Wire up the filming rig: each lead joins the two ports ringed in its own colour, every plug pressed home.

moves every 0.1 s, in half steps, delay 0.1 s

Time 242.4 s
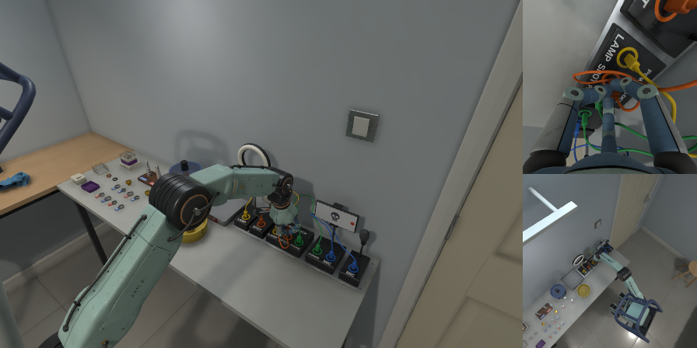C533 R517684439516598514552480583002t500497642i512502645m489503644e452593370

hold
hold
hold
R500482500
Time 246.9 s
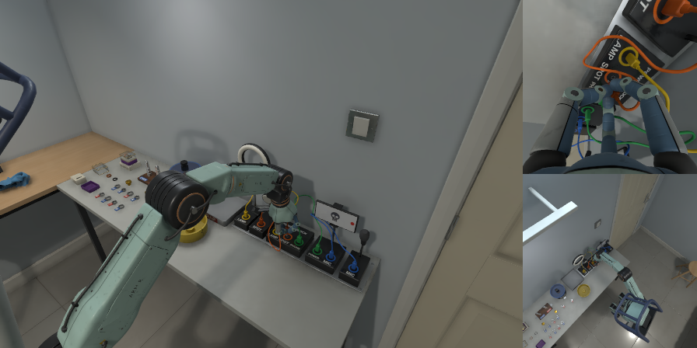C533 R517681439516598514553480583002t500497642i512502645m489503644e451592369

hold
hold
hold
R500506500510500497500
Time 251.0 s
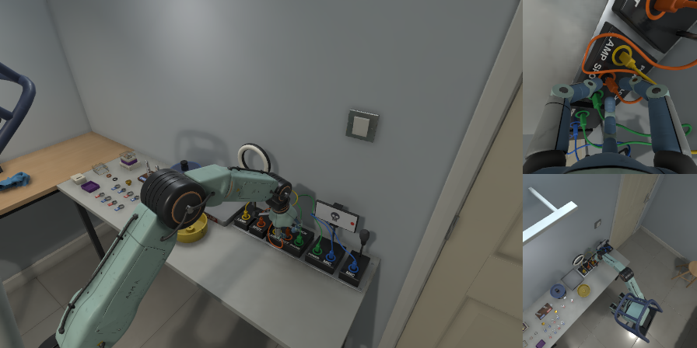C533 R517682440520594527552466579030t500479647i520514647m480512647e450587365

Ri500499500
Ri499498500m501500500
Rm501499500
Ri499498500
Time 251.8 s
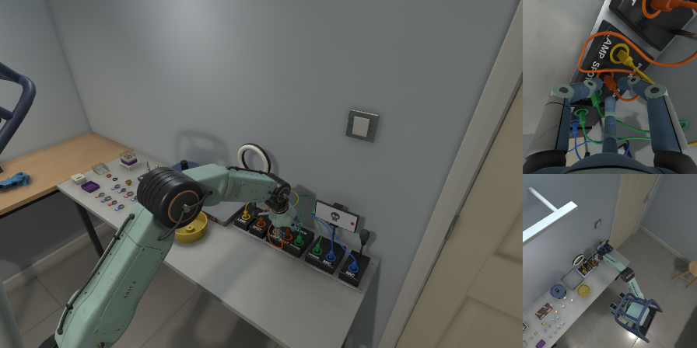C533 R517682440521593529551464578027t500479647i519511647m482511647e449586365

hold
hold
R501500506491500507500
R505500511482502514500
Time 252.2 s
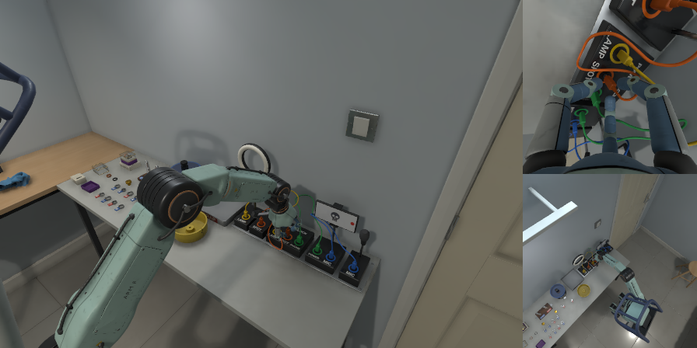C533 R517681440520594528552465578026t500479647i518510647m482511647e450588366

R505500513478502516500
R503498512480502514500
Rm500500499
hold
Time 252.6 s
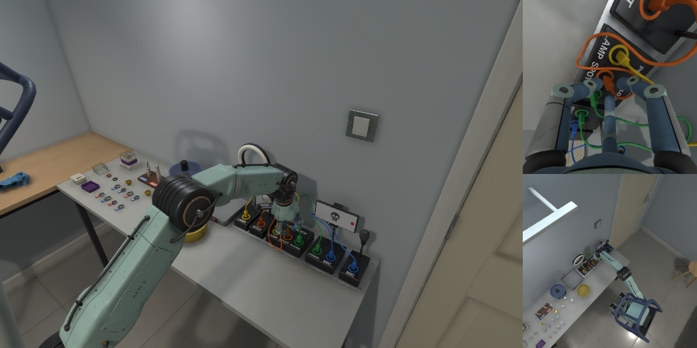C533 R518681442510598514555482581025t500479647i518510647m482510647e454596371

R500500500500500500500
Rt500506500i496498500m503498501
Rm503498501
Rt500506499i495497500m504498500
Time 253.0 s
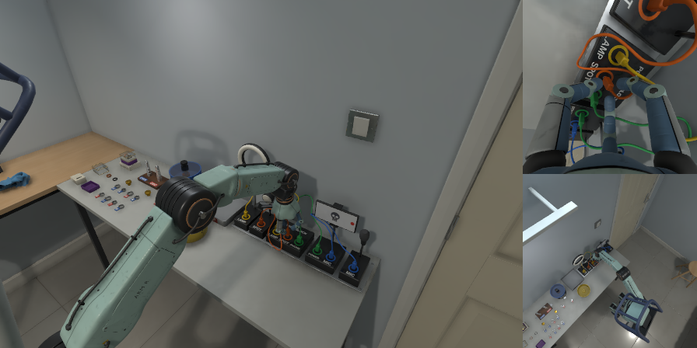C533 R518681442510598514556483581023t500480647i517510647m483510646e454596371

Rt500506500i495497500m505497500
Rt500506500i495497500m505498500
Rt500505500i495497500m505498500
Rt500506500i495497500m505497500
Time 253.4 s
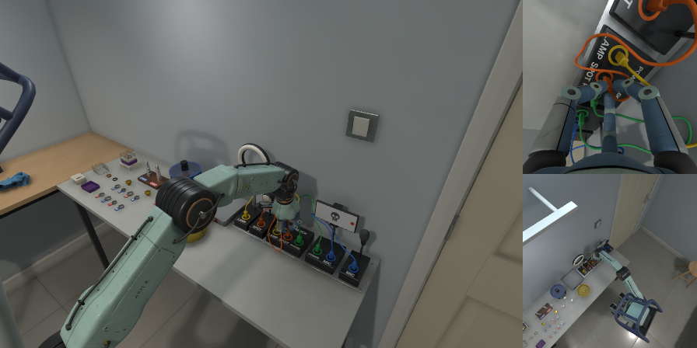C533 R518681442510598514556482581009t500489647i511506647m488507647e454596371

Rt500506500i495497500m501500500
Rt500502499i498499499m503499499
Rt500508496i490494495m511494495
Ri490494494
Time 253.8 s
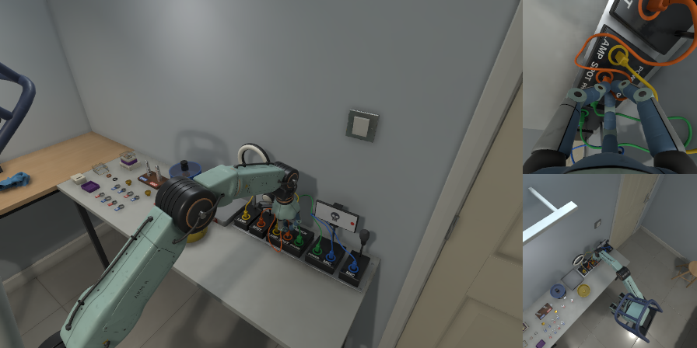C533 R518681442510598514556482581004t500493648i508505648m489507648e454596371

Rt500508497i489494494m512493494
Rt500508496i488494493m513493493
Ri487493492m514492492
Rt500509495i486493491m515491491
Ri485492490m516490490
R500502498t500510494i484492490m517490489
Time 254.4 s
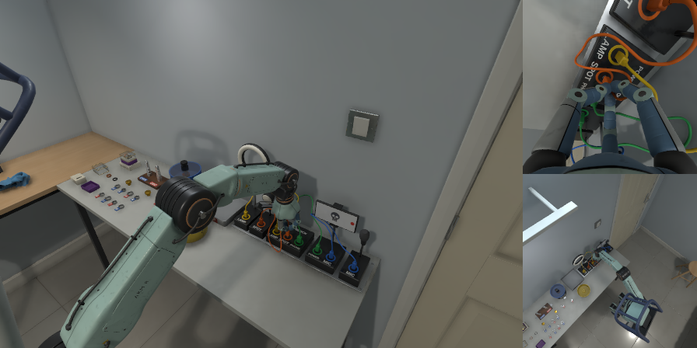C533 R518681442510598514556482581000t500495646i508503647m490506648e454596371

R502502496t500511494i483492490m518490489
R503502494t500511493i482492489m519489488
R503504492t500512493i481491488m520488487
R503506494t500513492i481491487m521487485
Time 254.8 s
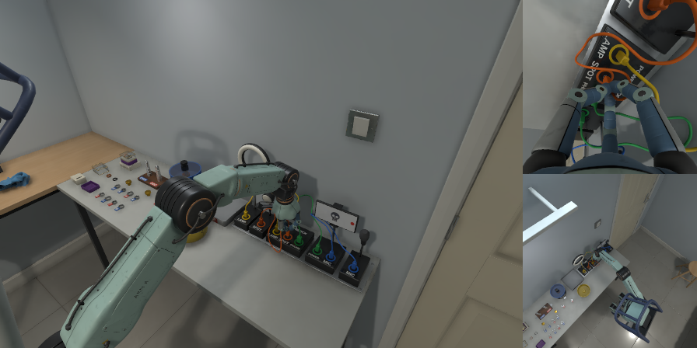C533 R518681441510598515555482581000t500496646i507502646m490506648e454596371

R502508496i480491487m522487485
R502512498t500514492i479490486m523486484
R502518498t500515491i478490485m524486483
R502522498t500516490i477489484m525485482
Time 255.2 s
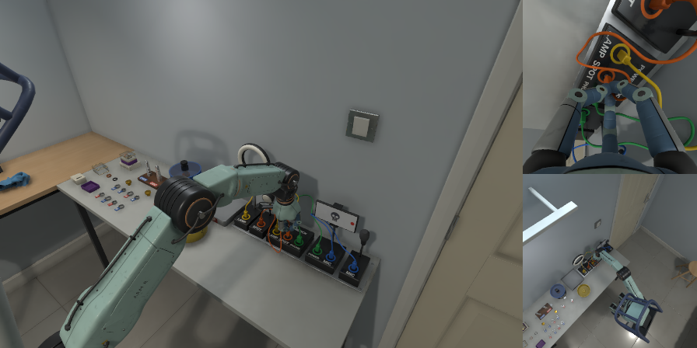C533 R518681441510598515555482581000t500496646i507501646m491506648e454596371

R500526496i476489483m526485481
R500530496t500517489i475488482m526484480
R502534496i474488481m527483478
R504532498t500518488i474488481m528483478
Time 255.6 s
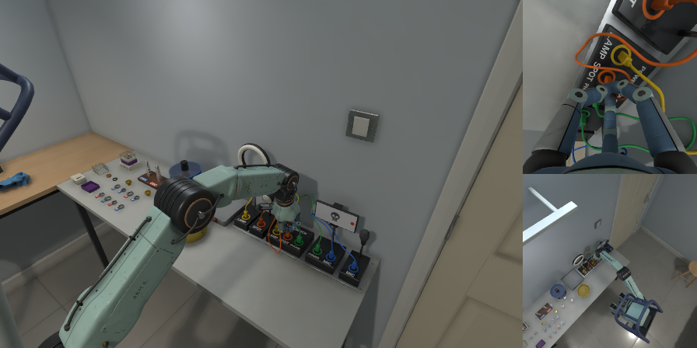C533 R518682441510598515555481581000t500496646i507501645m491506648e454596371

R504538498t500519487i473487480m529483477
R504540500
R504540500i473487481
R504534500
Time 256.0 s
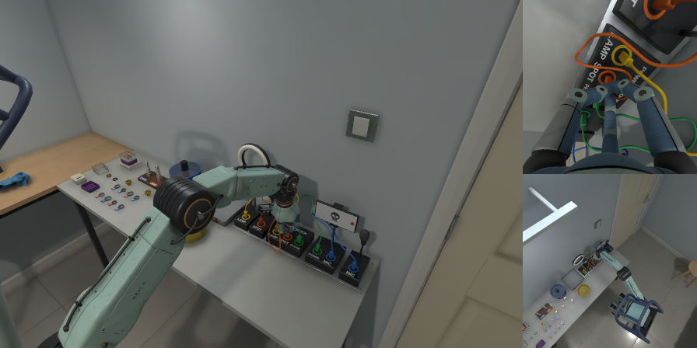C533 R518683440511598516555481581000t500496645i508501645m491506648e454596371

R504526500
R504518500t500516490i476489484m525484480
R502510502t500503496i489497493m512492490
R502506502t500488500i505506500m496501497
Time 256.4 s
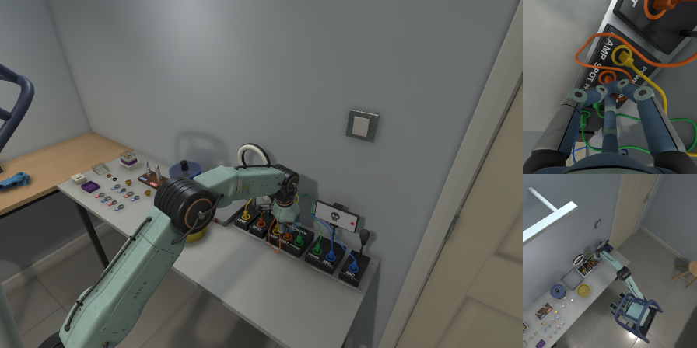C533 R518682441510598515556482581000t500496645i507501645m491506648e454596371

R502502502t500483501i511510502m491505499
R502494500t500484502i513512503m490506500
R500486498t500492501i511510502m490506501
R498486498i508507502
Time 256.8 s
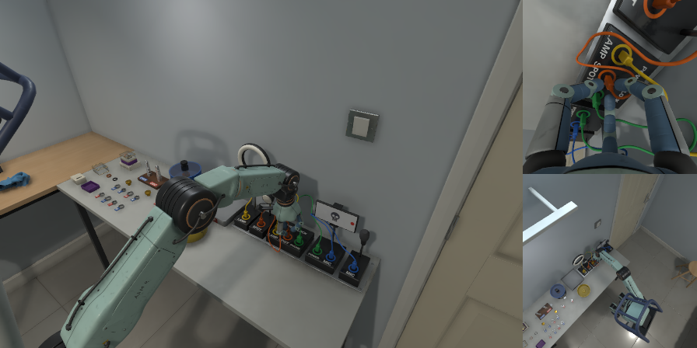C533 R518681440510598514556482581025t500479646i518510646m482510646e454596371

Ri505505501
R500498502m498501501
Ri501501500
Rm500500501
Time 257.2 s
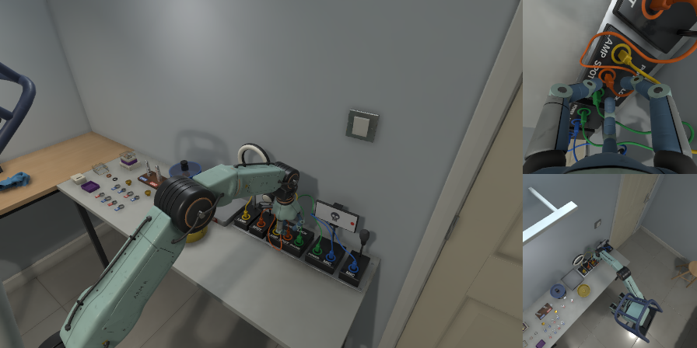C533 R518680440510598514556483581032t500479646i522514647m479512647e454595370

Ri499499500m501500500
R500498500i499498500m502499500
R498480496i498498500
R495458491
R484434478i498499500m501500500
